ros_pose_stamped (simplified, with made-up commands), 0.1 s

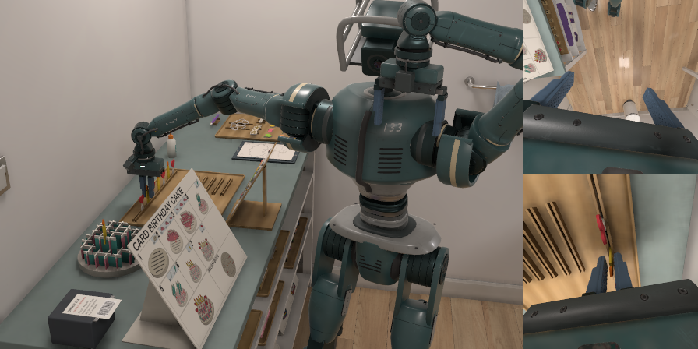R 67 -770 47, -1 0 -100, 32 -95 0, 13. L 314 161 540, 0 0 -100, 0 100 0, 110. Base. Camera 1517 575 1001, -77 -48 -42, -53 85 -1
right_pose: {position: {x: 0.0673, y: -0.7699, z: 0.0475}, orientation: {x: 0.986, y: 0.164, z: -0.005, w: 0.001}}
right_gripper: {position: 0.0127}
left_pose: {position: {x: 0.3139, y: 0.1609, z: 0.5401}, orientation: {x: -0.001, y: 1.000, z: -0.001, w: 0.000}}
left_gripper: {position: 0.1100}
base: {forward: 0.0000, left: 0.0000, turn_left: 0.000}

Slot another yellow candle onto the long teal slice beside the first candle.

right_pose: {position: {x: 0.0673, y: -0.7699, z: 0.0435}, orientation: {x: 0.986, y: 0.164, z: -0.005, w: 0.001}}
left_pose: {position: {x: 0.3139, y: 0.1610, z: 0.5398}, orientation: {x: -0.001, y: 1.000, z: -0.001, w: 0.000}}
